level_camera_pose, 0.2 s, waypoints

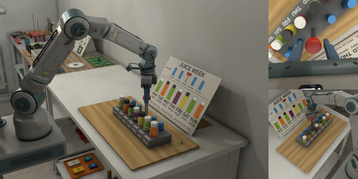R 64 576 1280, 1 100 -1, 13 0 99, 50. Base. Camera 1576, 0 38 92, 100 -1 0
R516644570501600499513500599050 B500500500

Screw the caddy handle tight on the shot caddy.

R516644570501600500513500599035
